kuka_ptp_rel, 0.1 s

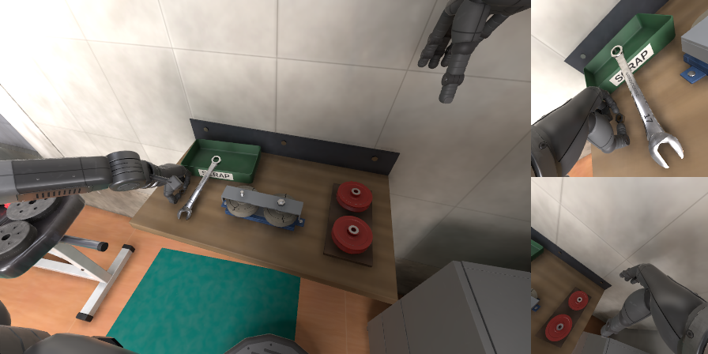R joints 116 37 -74 99 -99 101 -120, 472 -160 1264, 0 0 -100, 100 0 0, 96, tips 15 -12 123, 21 106 124, 4 106 125, -13 107 122, -28 104 102. L joints 97 76 -123 111 47 -36 56, 444 360 875, 0 1 -100, -100 5 0, 11, tips 17 -29 105, 18 -65 106, 7 -43 72, -10 -40 64, -21 -39 57. Torso joints 321. Base. Head 14 46. Camera 80 -1 1415, 66 18 -73, 24 -97 -2

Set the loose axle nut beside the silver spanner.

L: PTP_REL {A1 1.17, A2 0.71, A3 0.47, A4 0.72, A5 1.78, A6 -1.16, A7 -1.69}
L: GRIP(7.4)
L: SET_thumb({thumb_x -0.6, thumb_y 2.0, thumb_z 1.2})
L: SET_index({index_x -0.9, index_y -1.5, index_z 1.4})
L: SET_middle({middle_x 0.0, middle_y -0.1, middle_z 1.8})
L: SET_little({little_x -0.3, little_y -0.1, little_z 1.2})
